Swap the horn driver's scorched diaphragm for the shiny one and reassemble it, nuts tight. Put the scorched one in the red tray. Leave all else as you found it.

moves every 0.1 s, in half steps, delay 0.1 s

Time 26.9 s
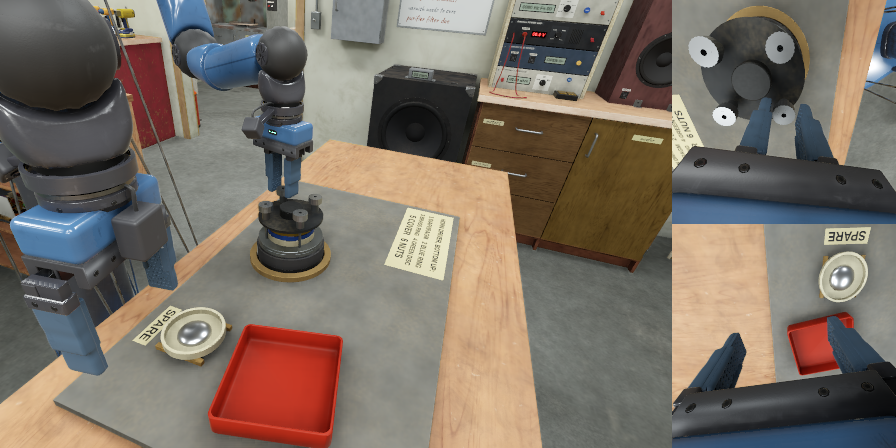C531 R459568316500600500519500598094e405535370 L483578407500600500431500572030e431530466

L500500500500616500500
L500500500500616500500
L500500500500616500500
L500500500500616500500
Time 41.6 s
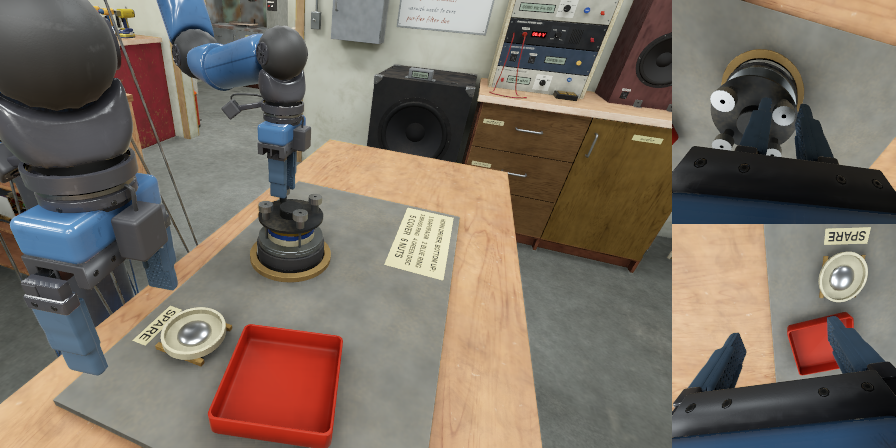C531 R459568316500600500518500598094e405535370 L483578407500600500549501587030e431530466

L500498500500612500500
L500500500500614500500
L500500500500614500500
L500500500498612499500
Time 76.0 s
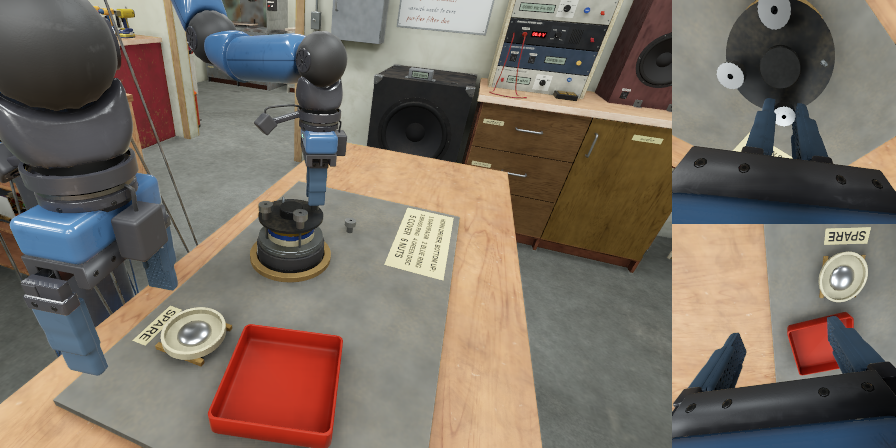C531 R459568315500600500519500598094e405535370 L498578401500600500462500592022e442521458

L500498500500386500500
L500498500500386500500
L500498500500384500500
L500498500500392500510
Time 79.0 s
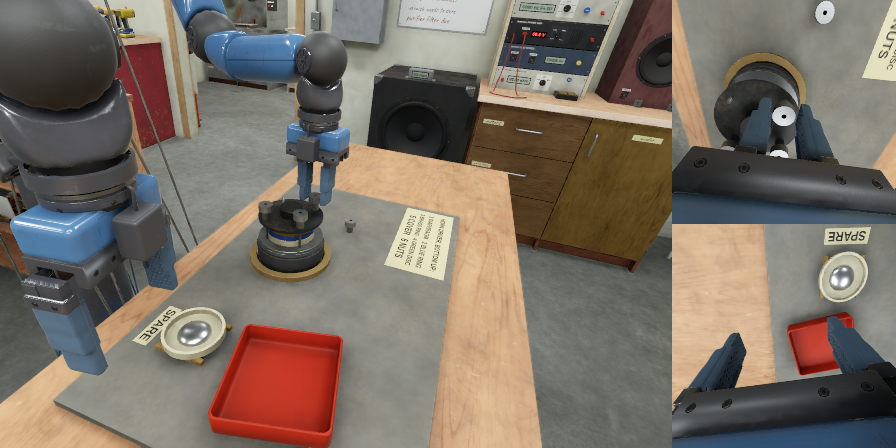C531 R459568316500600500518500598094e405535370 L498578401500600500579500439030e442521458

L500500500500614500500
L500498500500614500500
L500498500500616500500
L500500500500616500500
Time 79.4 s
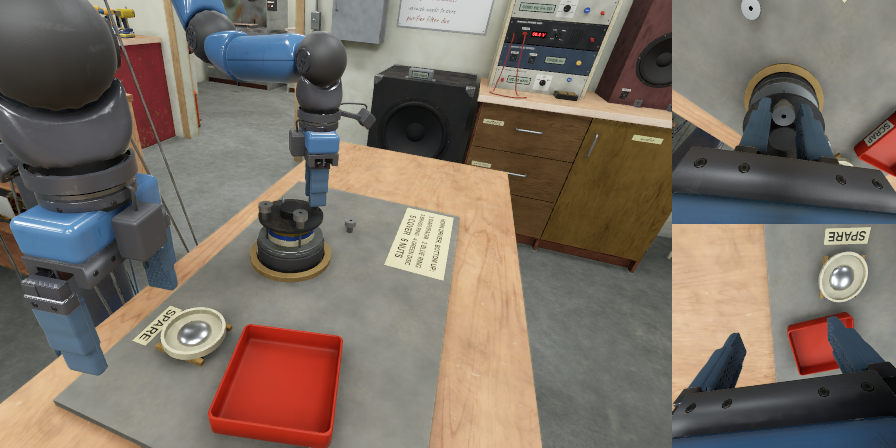C531 R459568316500600500519500598094e405535370 L498578401500600500503500400030e442521458

L499500502500606500470
L499500502498564499500
L500500500498522499500
L500498500500504500500
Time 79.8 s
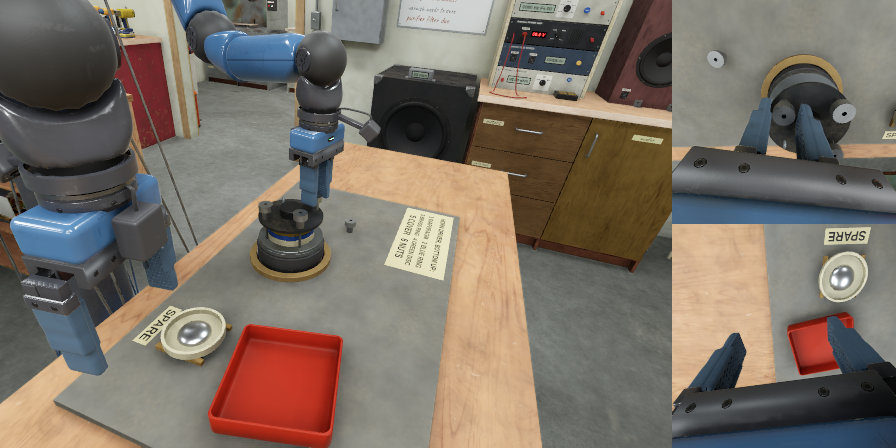C531 R459568315500600500518500598094e405535370 L498578401500600500444500417024e442521459

L500498500
hold
L500498500500492500500
L500498500500454500500
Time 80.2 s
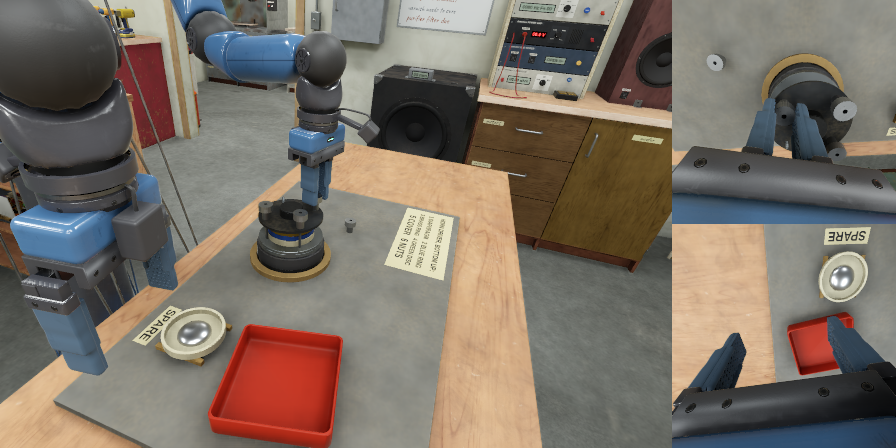C531 R459568316500600500518500598094e405535370 L498578401500600500446500416022e442521459

L500498500500412500500
L500498500500396500500
L500498500500392500500
L500498500499392502500
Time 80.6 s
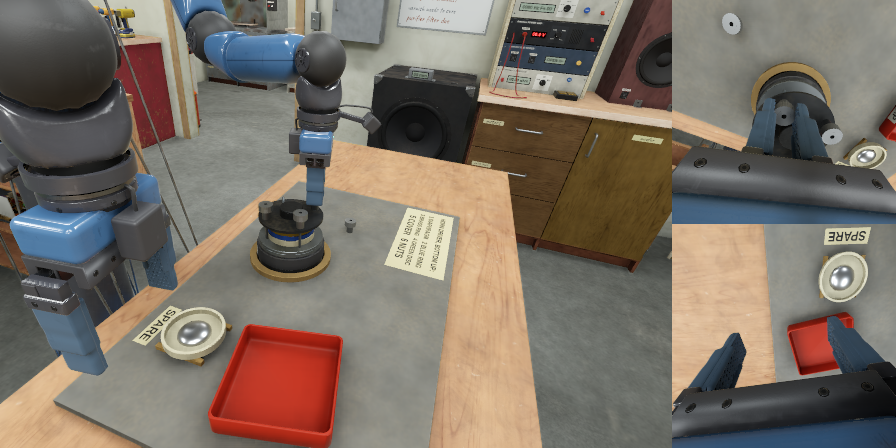C531 R459568315500600500519500598094e405535370 L498578401500600500517500401022e442521458

L500498500499392502500
L500498500499392502500
L500498500499392502500
L500498500499392502500
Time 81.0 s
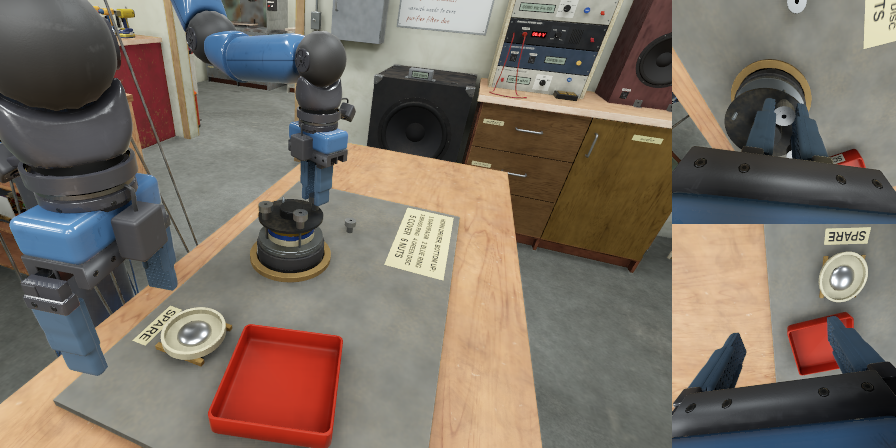C531 R459568315500600500519500598094e405535370 L498578401500600500584500446022e442521458

L500498500499392502500
L500498500499392502500
L500498500499392502500
L500498500497392501500
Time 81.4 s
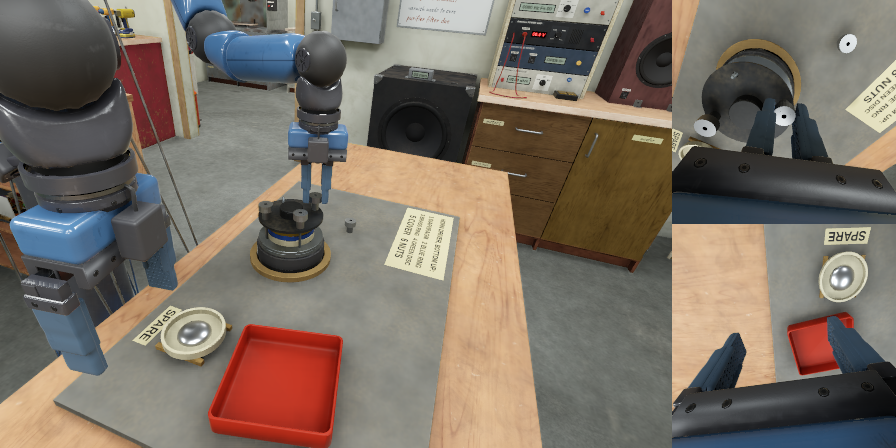C531 R459568315500600500518500598094e405535370 L498578401500600500593500536022e442521458

L500498500497392501500
L500498500499392502500
L500498500498392499500
L500498500498392499500
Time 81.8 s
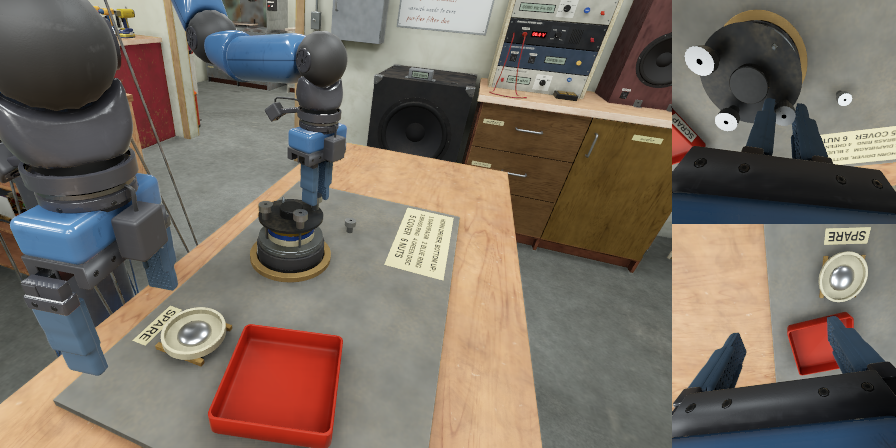C531 R459568316500600500518500598094e405535370 L498578401500600500546500589022e442521458

L500498500497392501500
L500496500498392499500
L498496499498392499500
L498494499498392499500
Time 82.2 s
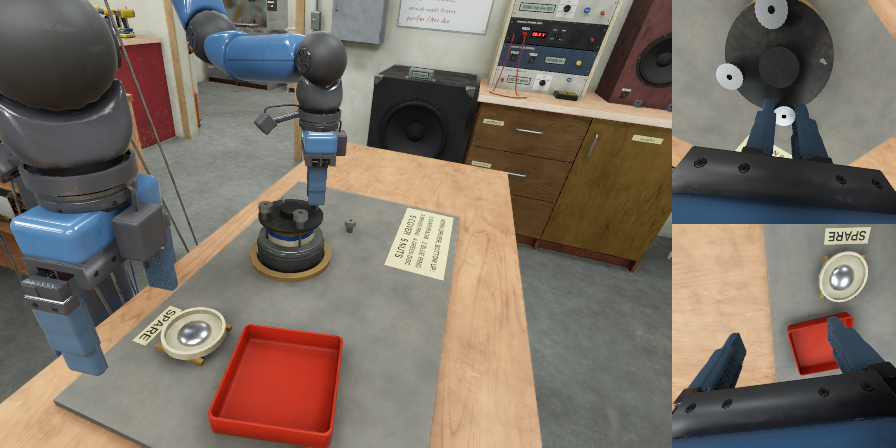C531 R459568315500600500518500598094e405535370 L498578401500600500465500594022e442521458

L500492500498400499500
L499494502500438500500
L497498501500478500500
hold
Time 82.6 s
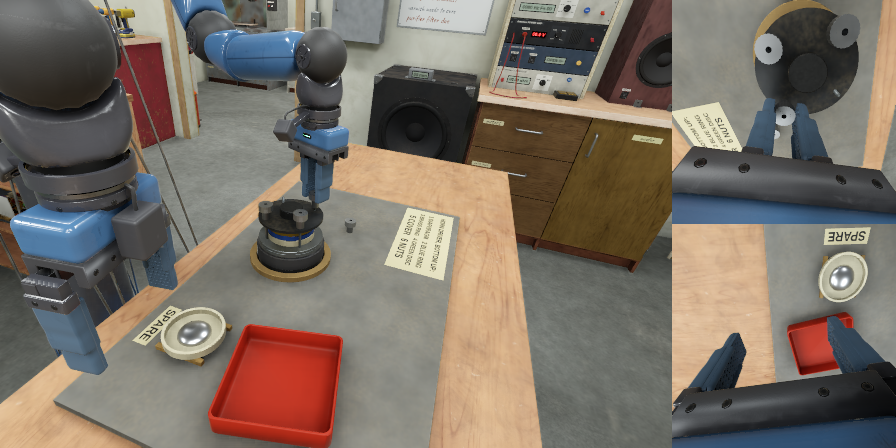C531 R459568316500600500519500598094e405535370 L498577401500600500425500566022e442521458

L500502500
L500500500
L500490500
L501482503500502500500
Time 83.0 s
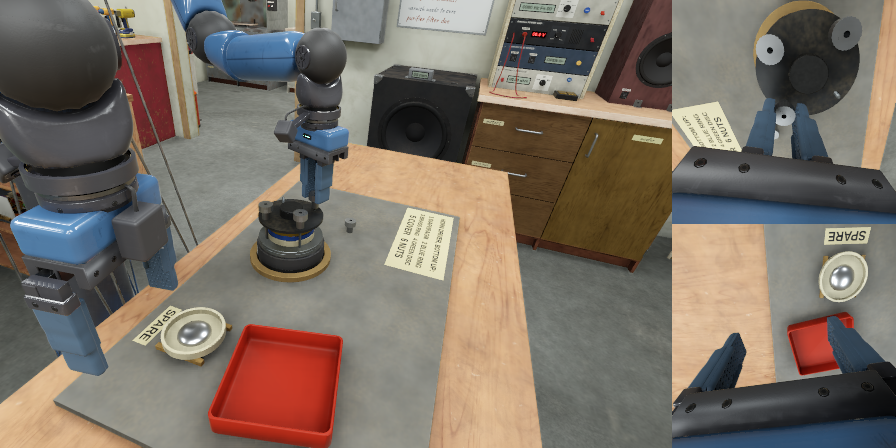C531 R459568316500600500519500598094e405535370 L498577401500600500425500566022e442521458

L503478511500512500500
L507480525500526500500
L513488549500544500500
L520498574500560500500
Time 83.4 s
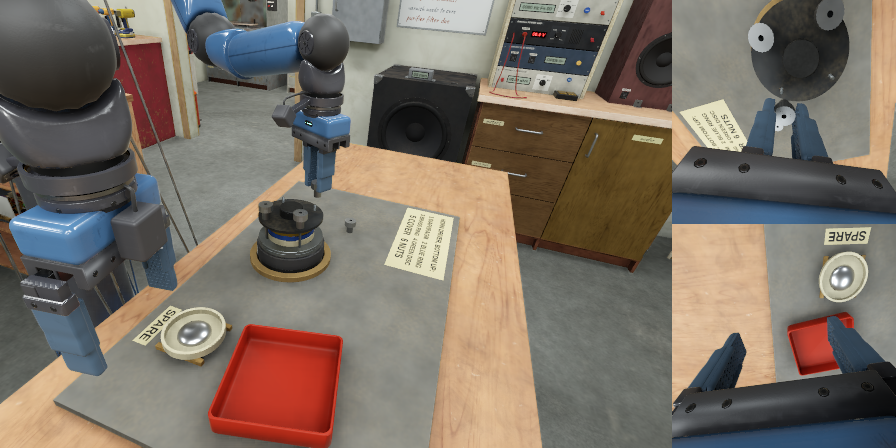C531 R459568315500600500519500598094e405535370 L500573407500600500440501580022e442523462

L526508587500568500500
L525518588502570501500
L520538574502570501500
L516560553501568498500
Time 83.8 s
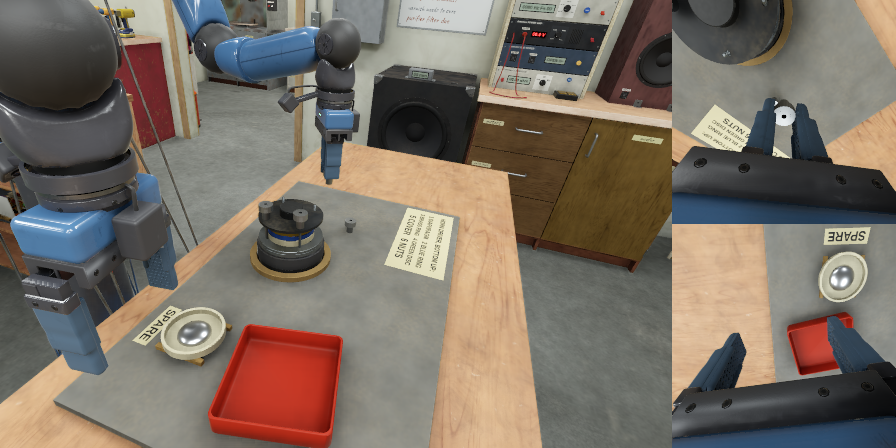C531 R459568316500600500518500598094e405535370 L505577425499600499489501599022e441528472

L510574531501568498500
L504578514500570500500
L502570501500570500500
L501558498499566497500
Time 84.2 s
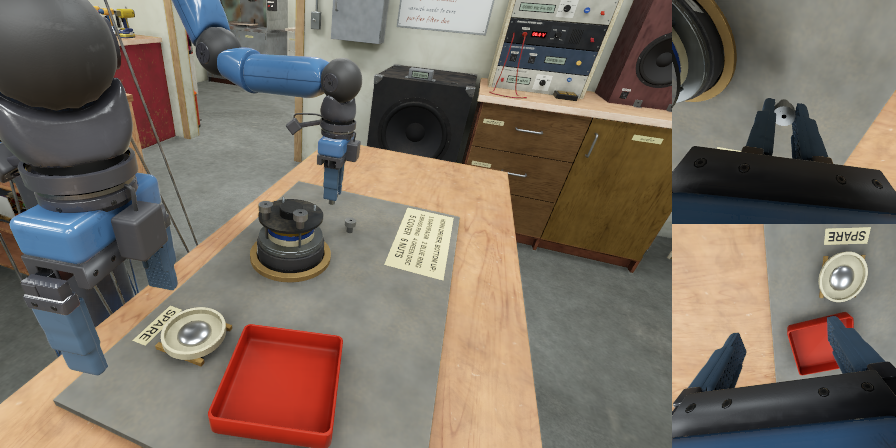C531 R459568315500600500519500598094e405535370 L507594430499600500541500591022e441529474

L498540499499556497500
L497522501500544500500
L500508500500526500500
L500502500
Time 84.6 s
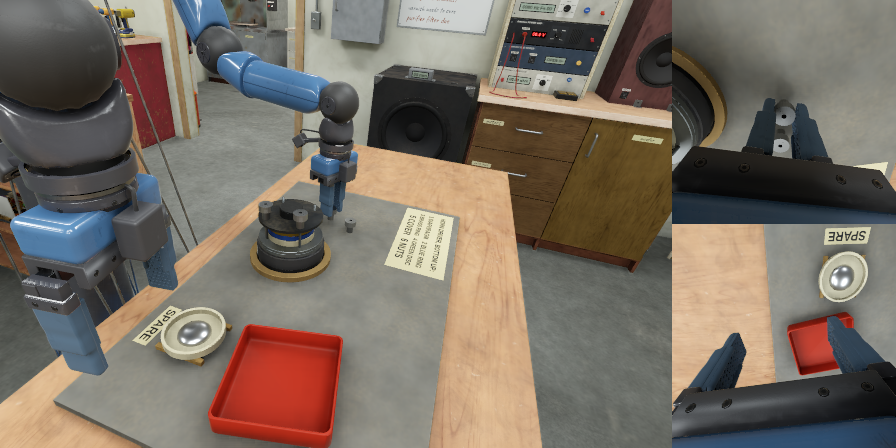C531 R459568316500600500518500598094e405535370 L507600429500600500569500572022e441529473

L500500500500502500500
L500500500
hold
hold
L497504501
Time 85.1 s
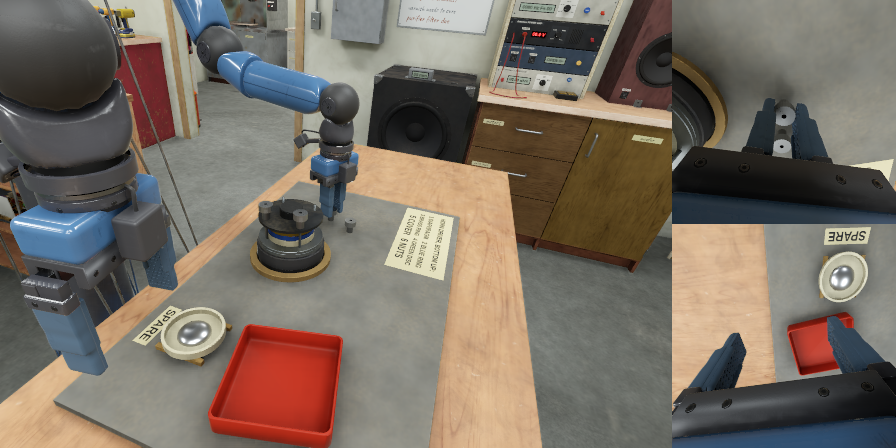C531 R459568316500600500518500598094e405535370 L507601429500600500569500572022e441528473

L497508501
L500510500
L501508498500500500514
L500504500
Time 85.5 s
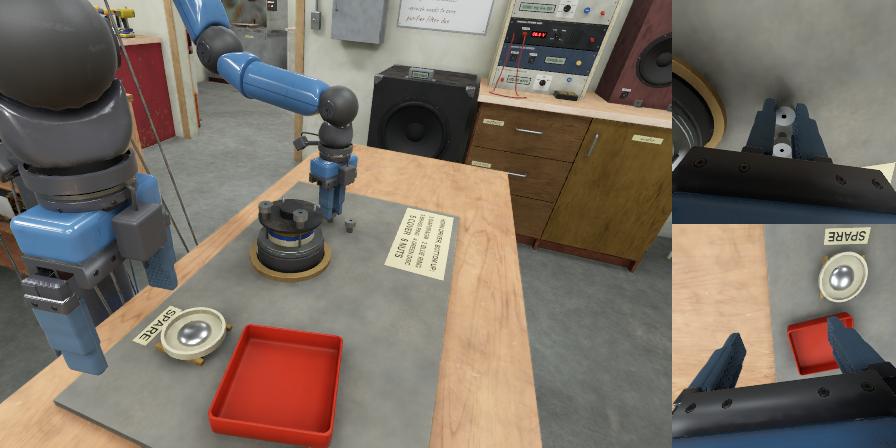C531 R459568316500600500519500598094e405535370 L507602429500600500569500572022e441528473

hold
L499500502
hold
hold
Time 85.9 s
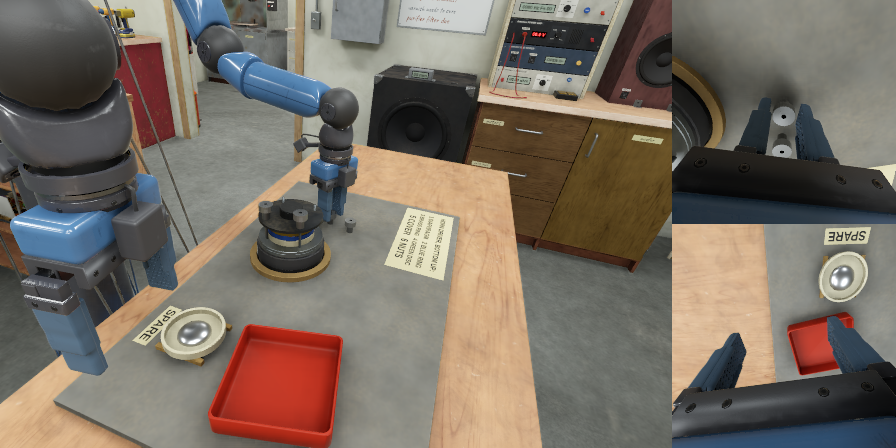C531 R459568316500600500518500598094e405535370 L506603429500600500569500572036e441528473

hold
hold
L500490500
L500476500500502500500
L500456500500520500500
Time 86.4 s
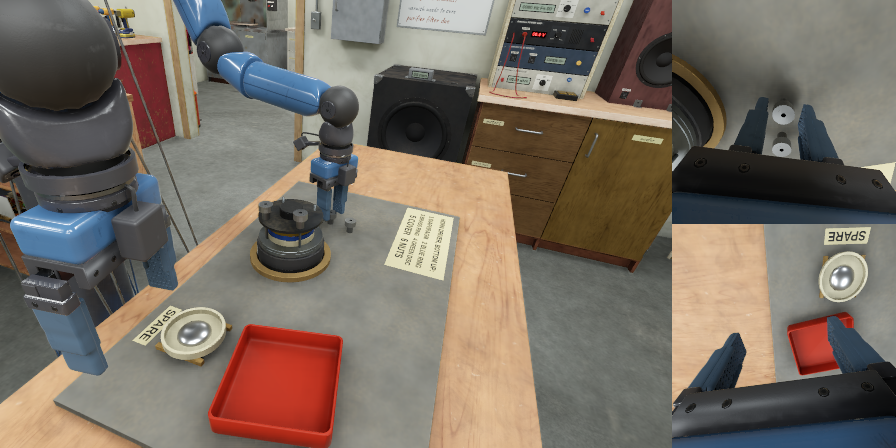C531 R459568315500600500518500598094e405535370 L507600429500600500570500572036e441529473

L498438499500542500500
L497428498500570500500
L494426494500592500500
L487430483500600500500
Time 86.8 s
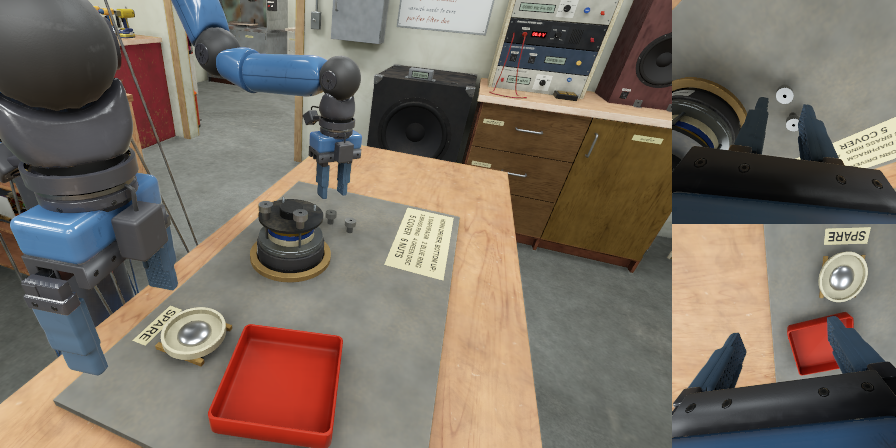C531 R459568316500600500519500598094e405535370 L506585429500600499596500529036e440529474

L477436471500600500500
L469452457502602501500
L461468448503602499500
L455482442500602500500
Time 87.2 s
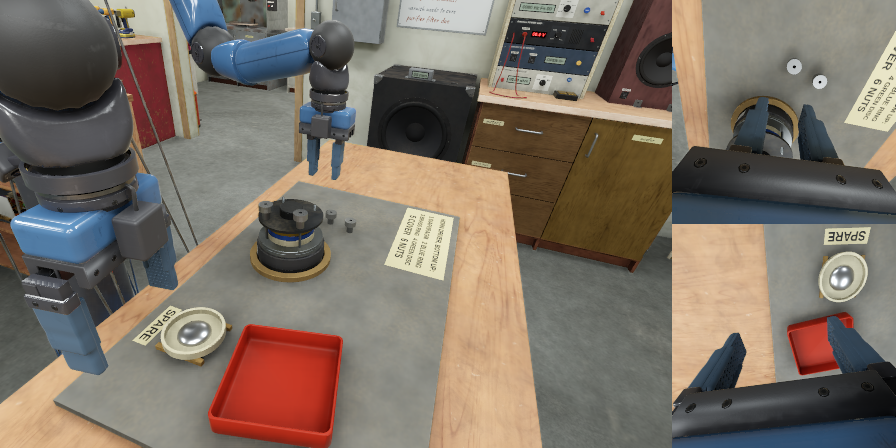C531 R459568316500600500519500598094e405535370 L499574420500600500588500453036e438529470

L453492441500602500500
L453498441500600500500
L453500438500600500500
L453500438500602500500
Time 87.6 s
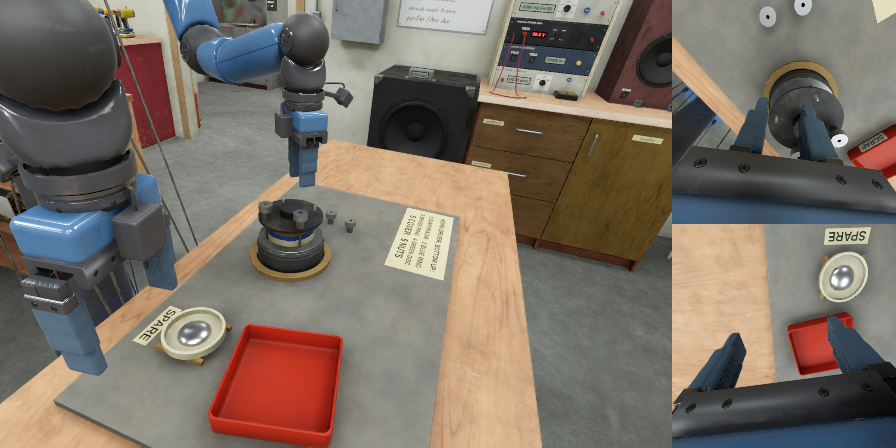C531 R459568316500600500519500598094e405535370 L489573406500600500529500404036e435528464

L454500439499602502500
L459498447499600502500
L464498454498598499500
L475500467498580499500
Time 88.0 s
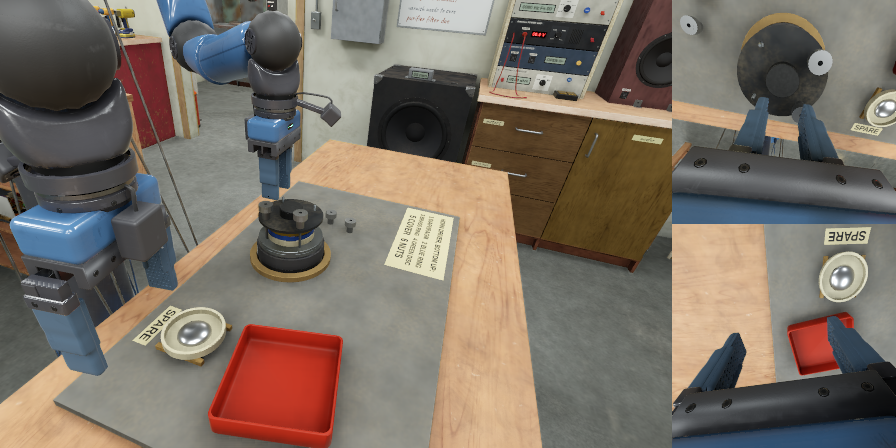C531 R459568315500600500518500598094e405535370 L480573394500600500453500411036e433526458

L485500482500556500500
L492500493500530500500
L497500498499510502500
hold
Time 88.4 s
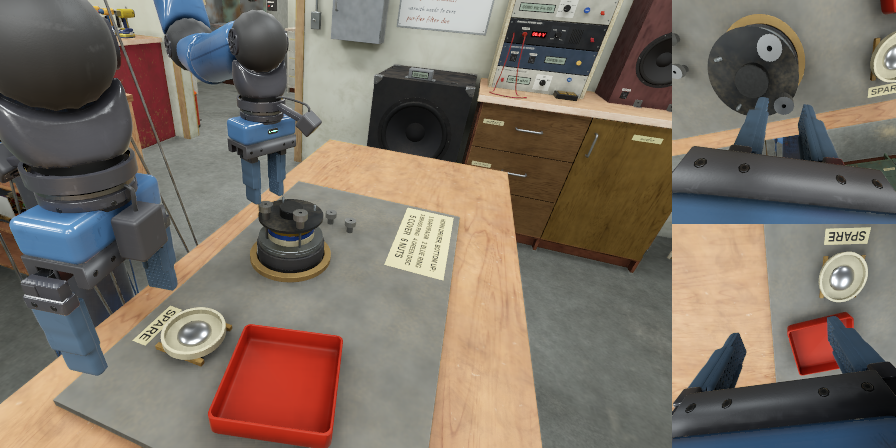C531 R459568316500600500518500598094e405535370 L477573391500600500431500427036e432525456

L502498501500500500500
hold
hold
L499512502
L499524502
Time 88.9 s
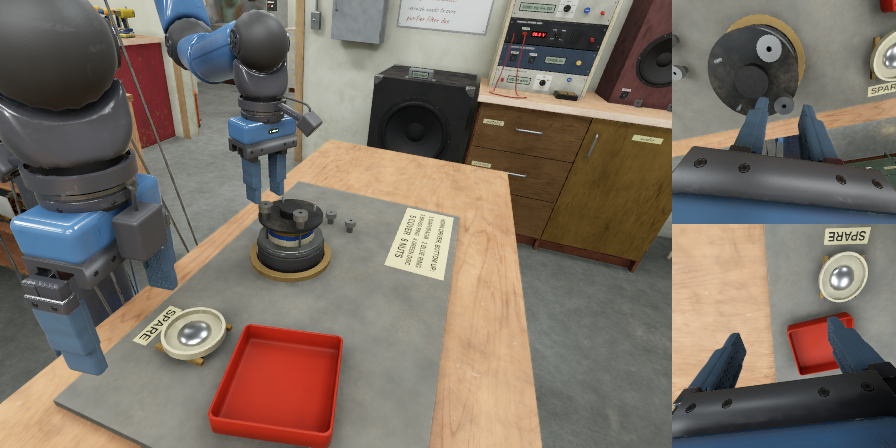C531 R459568315500600500518500598094e405535370 L478573391500600500431500427036e432525457

L499526502
L500522500500500500464
L500514500
hold
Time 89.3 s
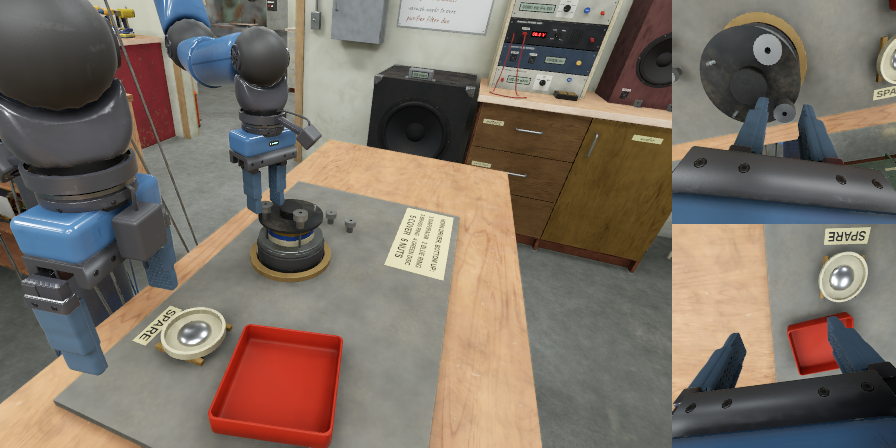C531 R459568316500600500519500598094e405535370 L478579392500600500431500427035e432525457

hold
hold
hold
L500498500500492500500
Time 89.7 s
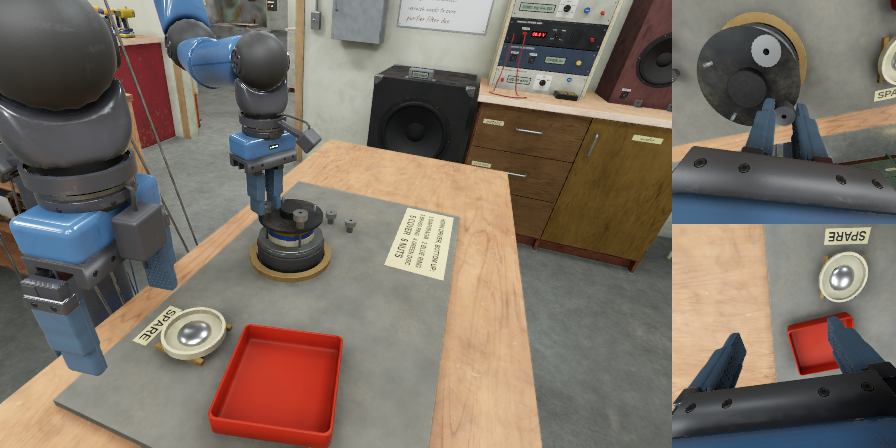C531 R459568315500600500519500598094e405535370 L478579391500600500431500428023e432525457

L500498500500450500500
L500498500500406500500
L500498500500388500500
L500498500500384500500
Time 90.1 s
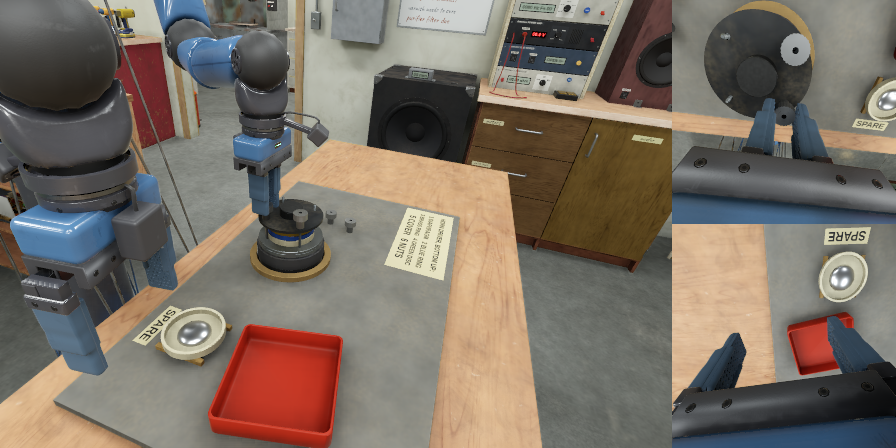C531 R459568316500600500518500598094e405535370 L478579391500600500484500401023e432525457

L500498500500384500500
L500498500500384500500
L500498500500384500500
L500498500500384500500
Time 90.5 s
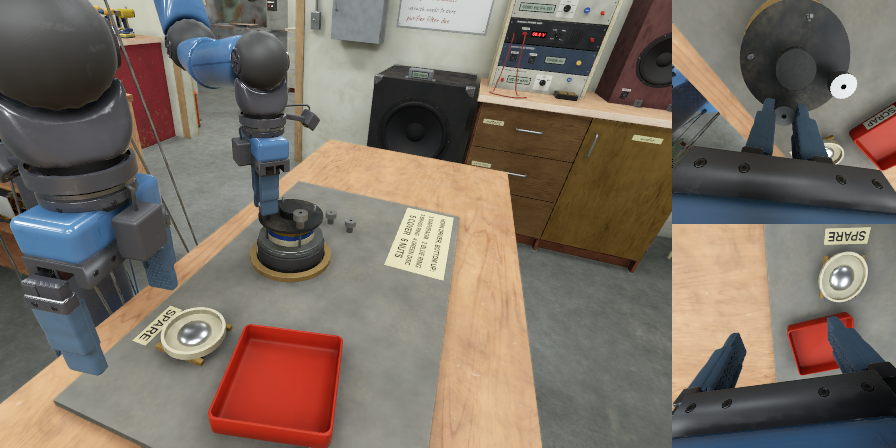C531 R459568316500600500518500598094e405535370 L478579391500600500567500425023e432525457

L500498500500384500500
L500498500500384500500
L500498500500384500500
L500498500500384500500
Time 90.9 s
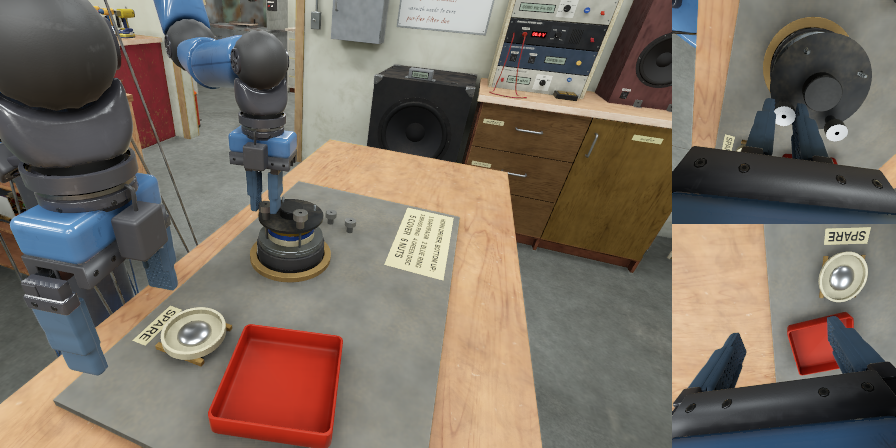C531 R459568316500600500518500598094e405535370 L478579391500600500600500505023e432525457

L500498500500384500500
L500498500500384500500
L500498500500384500500
L500498500500384500500
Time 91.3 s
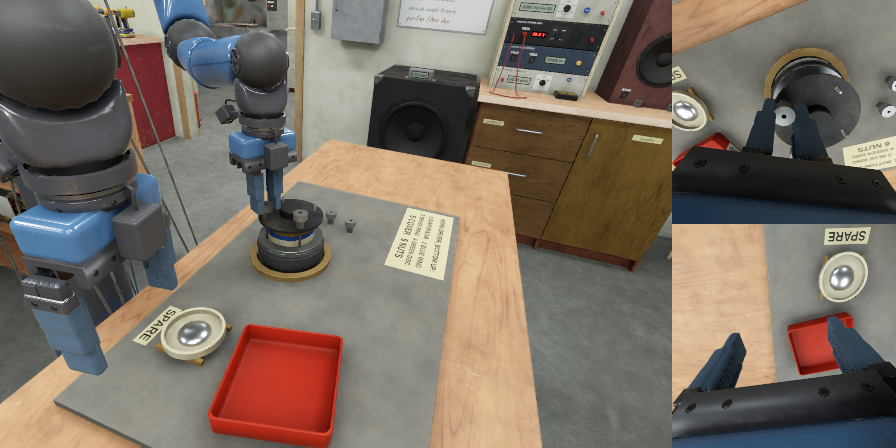C531 R459568316500600500519500598094e405535370 L478579391500600500549500587023e432525457

L500498500500386500500
L500498500500386500500
L500498500498384499500
L500498500498384499500
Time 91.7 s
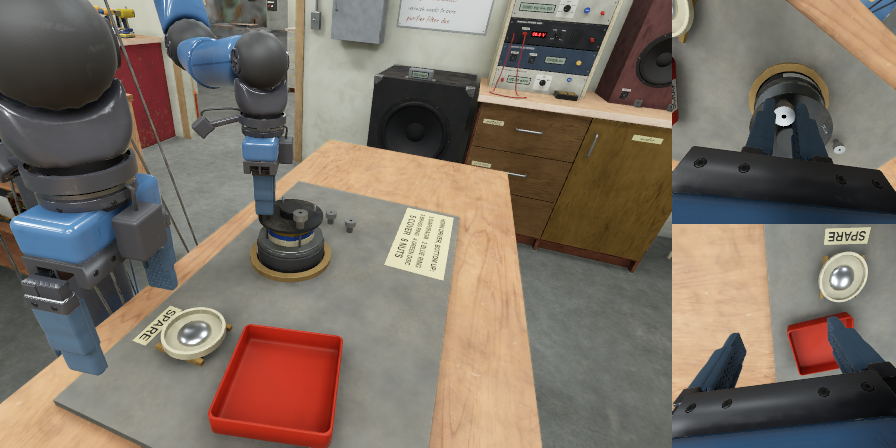C531 R459568316500600500518500598094e405535370 L477579391500600500474500597023e432525457

L500498500500384500500
L500498500498392499510
L500498500498434499508
L500498500500478500500
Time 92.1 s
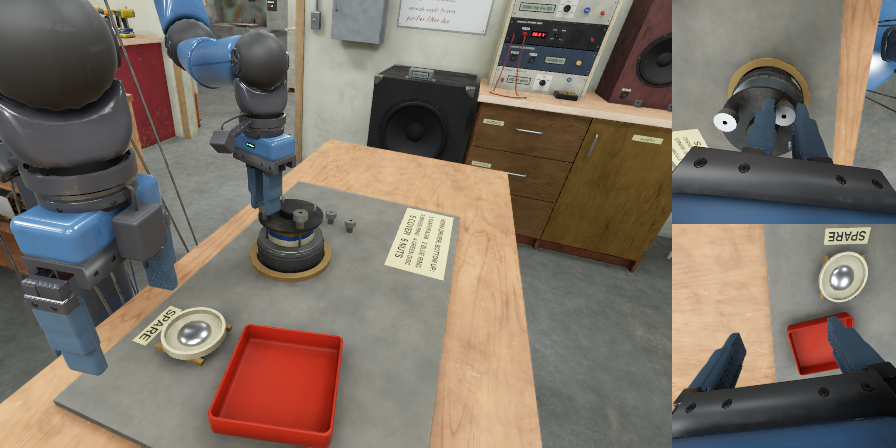C531 R459568315500600500519500598094e405535370 L478579391500600500416500555030e432525457

hold
hold
hold
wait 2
L500500500500550500500
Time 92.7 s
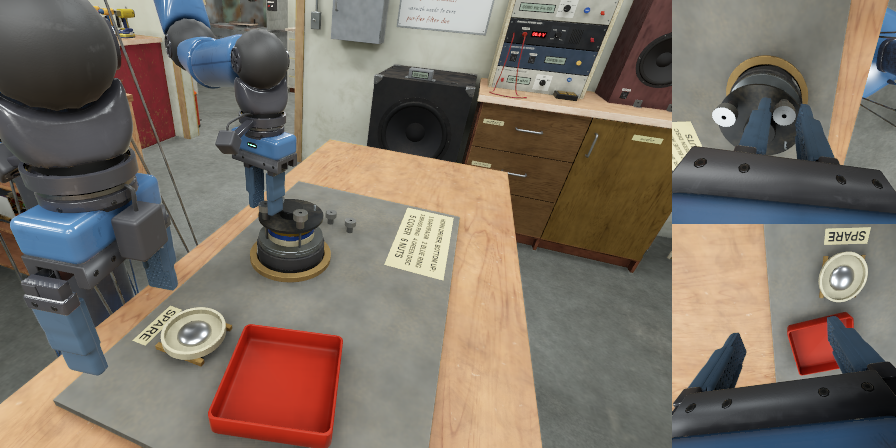C531 R459568316500600500518500598094e405535370 L478579391500600500416500554031e432525457

L500500500500600500500
L499500502500614500500
L499500502500614500500
L500500500500616500500
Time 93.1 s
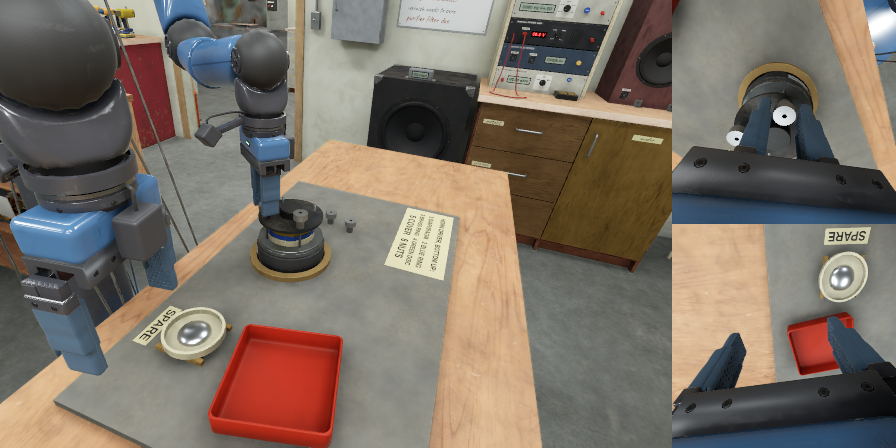C531 R459568316500600500518500598094e405535370 L478579392500600500481500598031e432525457

L500498500500616500500
L500498500500616500500
L500500500500616500500
L500500500500614500500
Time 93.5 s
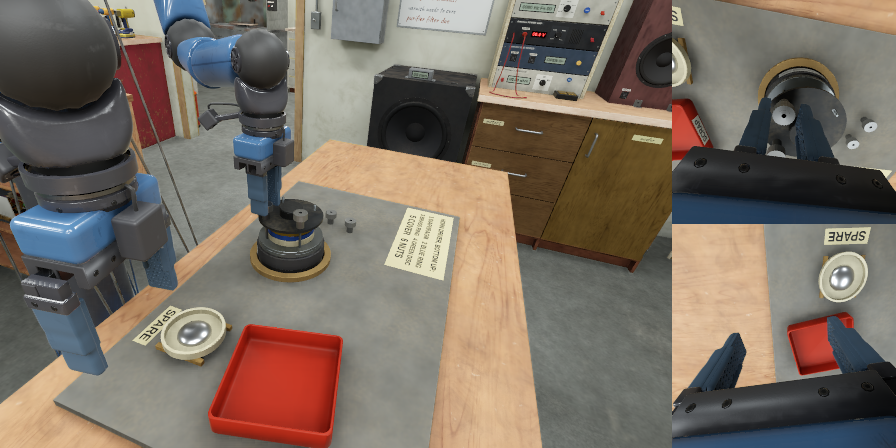C531 R459568316500600500519500598094e405535370 L478579391500600500556500583031e432525457

L499500502500614500500
L499500502500616500500
L500498500500616500500
L500498500500616500500
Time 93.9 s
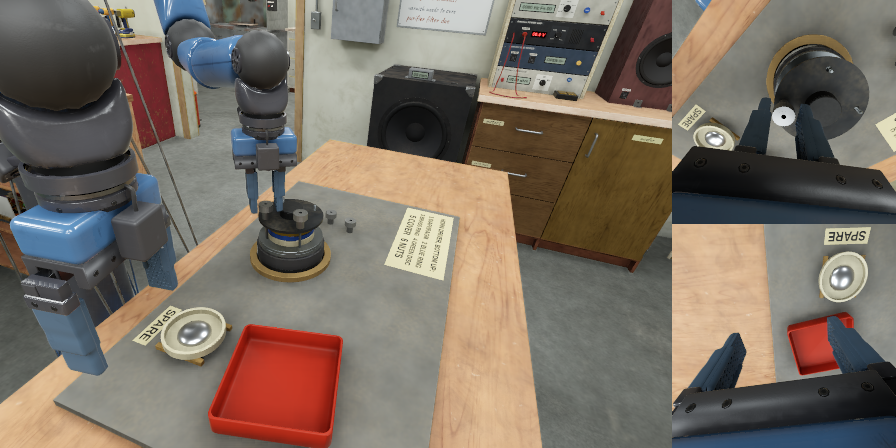C531 R459568316500600500518500598094e405535370 L478579392500600500600500509031e432525457

L500500500500616500500
L498500499498616499500
L498500499498616499500
L499500502501616498500
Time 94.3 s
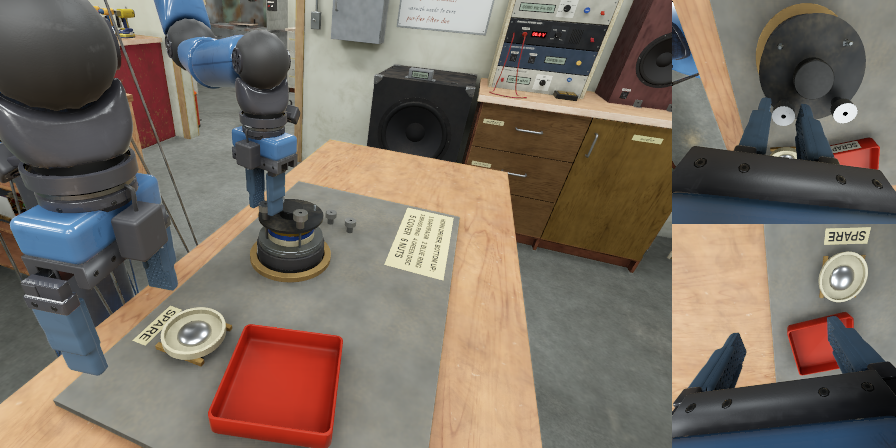C531 R459568315500600500518500598094e405535370 L477579391500600499569500428031e432525457

L499498502501616498500
L500498500500614500500
L500500500500614500500
L500500500500616500500
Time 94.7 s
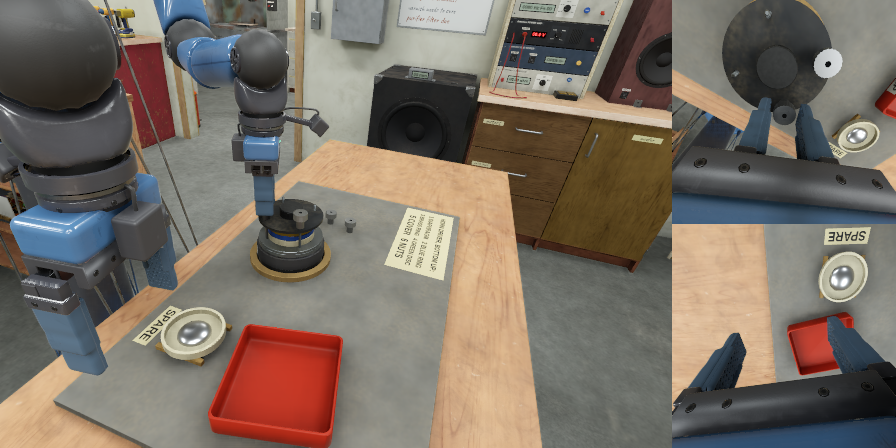C531 R459568316500600500519500598094e405535370 L477579392500600500487500401031e432525457

L500500500500608500469
L500498500500566500500
L500498500498522499500
hold
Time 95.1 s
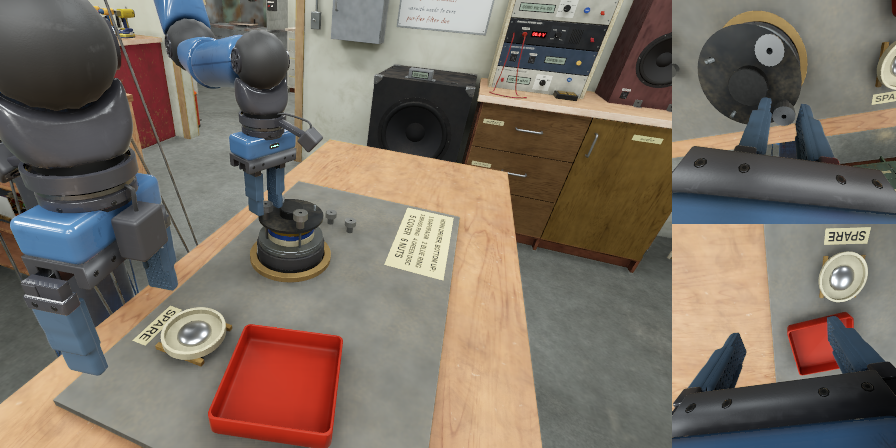C531 R459568315500600500519500598094e405535370 L478579391500600500431500427024e432525457

L499500502500500500500
hold
L499500502500492500500
L499500502500450500500
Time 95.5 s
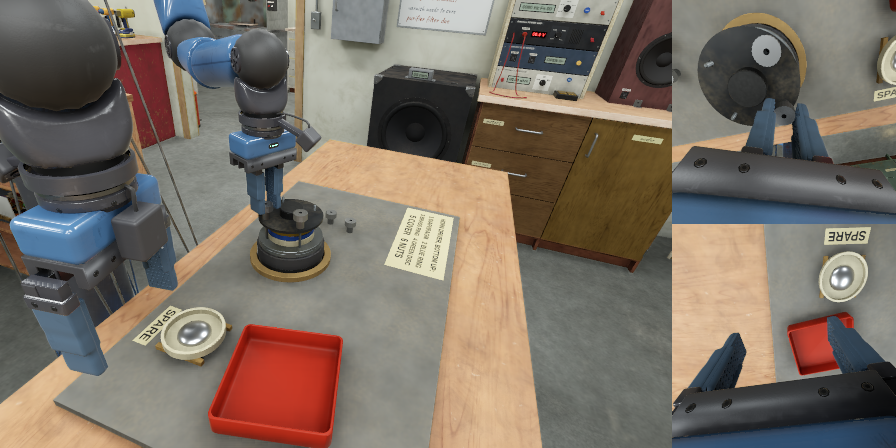C531 R459568315500600500519500598094e405535370 L478579391500600500433500426023e432525457

L499500502500406500500
L499500502500388500500
L500500500500386500500
L500500500499384502500
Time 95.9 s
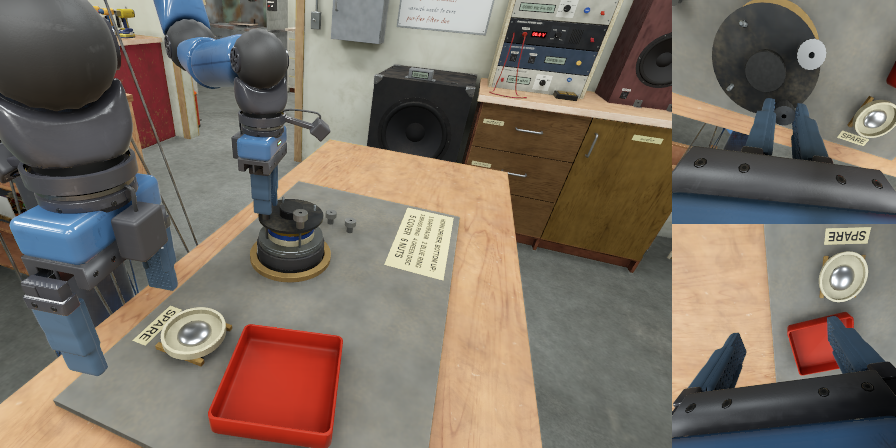C531 R459568316500600500518500598094e405535370 L478579391500600500517500401023e432525457

L500500500499384502500
L500500500500384500500
L500500500500384500500
L500500500499384502500
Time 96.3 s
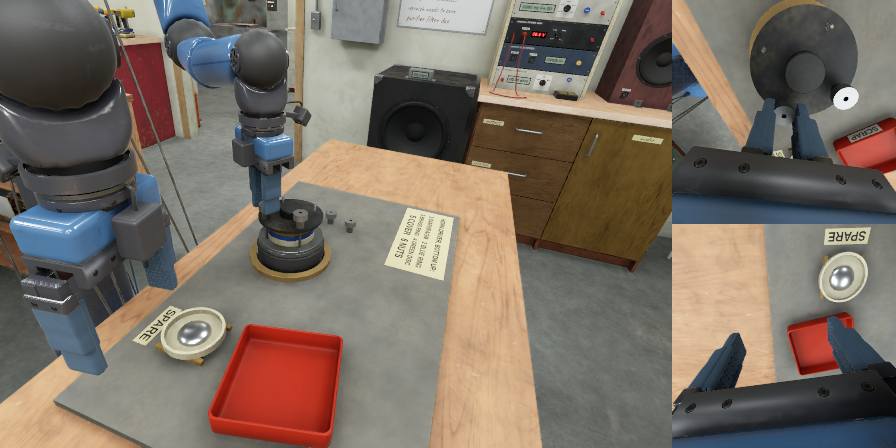C531 R459568316500600500518500598094e405535370 L478579392500600500581500442023e432525457

L500500500498384499500
L500500500500384500500
L500500500500384500500
L500500500498384499500
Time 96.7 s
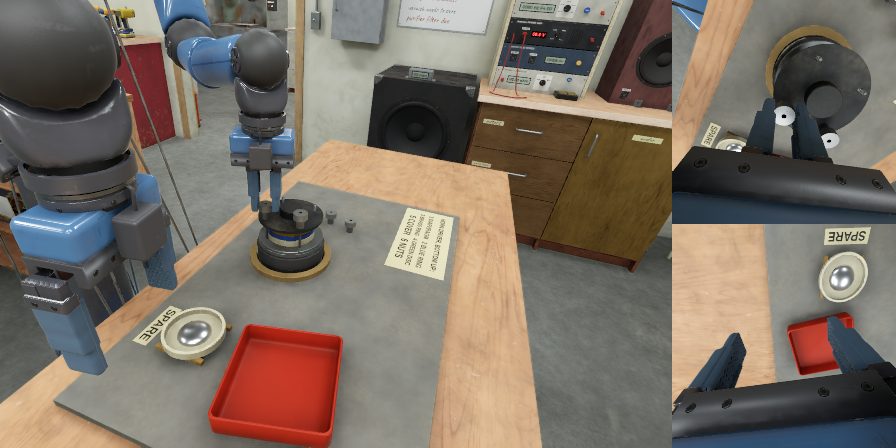C531 R459568316500600500518500598094e405535370 L477579392500600500596500527023e432525457

L500500500498384499500
L500500500500386500500
L500500500500386500500
L500500500498384499500
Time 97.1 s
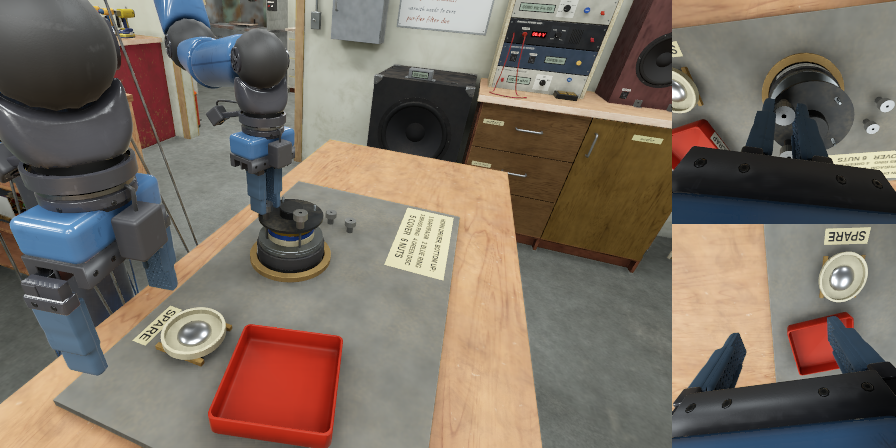C531 R459568316500600500519500598094e405535370 L477579391500600500540500592023e432525457

L500500500500384500500
L500500500500384500500
L500500500498384499500
L500500500500384500500
